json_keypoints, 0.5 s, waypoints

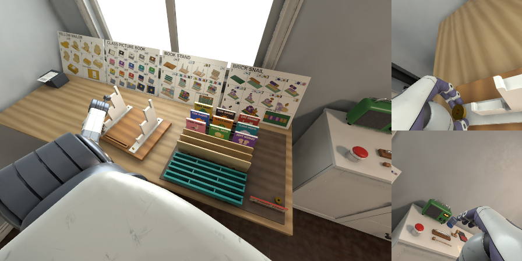R 502 -405 377, 53 0 -85, 85 0 53, 96, tips 15 -12 123, 21 106 124, 4 106 125, -13 107 122, -28 104 102. L 225 794 51, 1 0 -100, 52 -86 1, 24, tips 17 -27 124, 23 -66 125, 6 -66 124, -9 -40 60, -21 -40 54. Base. Head 37 52. Camera 111 44 750, 49 36 -79, 60 -80 0
{"right": {"points": [438.2, -405.1, 479.1, 452.5, -405.6, 346.6, 550.9, -405.4, 408.0], "thumb": [15.0, -12.1, 123.0], "index": [21.1, 105.7, 124.2], "middle": [4.0, 106.4, 125.3], "ring": [-12.5, 106.8, 121.6], "little": [-28.1, 104.4, 102.2]}, "left": {"points": [224.3, 794.7, 171.2, 236.6, 775.3, 51.3, 213.6, 813.3, 51.0], "thumb": [17.3, -26.6, 124.1], "index": [23.0, -65.7, 124.7], "middle": [6.2, -66.3, 124.5], "ring": [-9.0, -40.2, 60.0], "little": [-21.4, -40.0, 54.4]}, "base": [0.0, 0.0, 0.000], "head": [0.638, 0.914]}

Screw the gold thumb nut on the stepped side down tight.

{"right": {"points": [437.9, -404.4, 479.0, 452.2, -405.1, 346.5, 550.6, -404.6, 407.9], "thumb": [14.9, -12.0, 123.1], "index": [21.1, 105.6, 124.2], "middle": [3.9, 106.3, 125.3], "ring": [-12.6, 106.7, 121.6]}, "left": {"points": [225.9, 795.6, 171.6, 232.1, 785.4, 51.6, 218.1, 805.4, 51.6], "thumb": [16.0, -43.2, 120.0], "index": [22.8, -58.9, 123.3], "middle": [6.2, -58.7, 122.2], "ring": [-10.0, -40.5, 62.0], "little": [-20.9, -39.7, 56.1]}, "base": [0.0, 0.2, 0.000]}
